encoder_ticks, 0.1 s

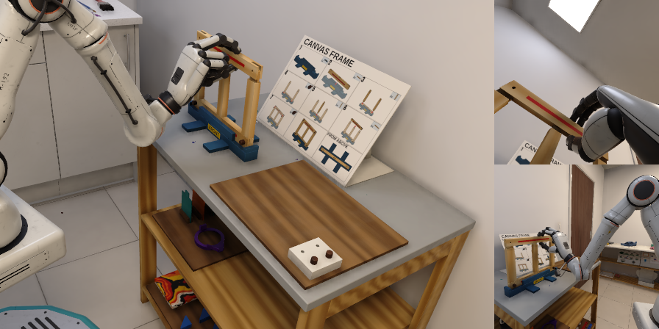R joints 9 23 129 53 -127 41, 699 -126 251, 94 -33 4, -4 1 100, 27, tips 21 42 176, 33 90 178, 9 91 178, -14 61 80, -31 60 72. Torso joints 374. Base. Camera -251 -862 671, 70 48 -52, 61 -79 10
2152,2305,3520,2654,601,2513,27,21,42,176,33,90,178,9,91,178,-14,61,80,-31,60,72,374,0,0,2048

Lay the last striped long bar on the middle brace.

2152,2315,3519,2664,586,2524,13,24,79,162,30,72,172,8,72,170,-14,61,79,-31,60,72,374,0,0,2048
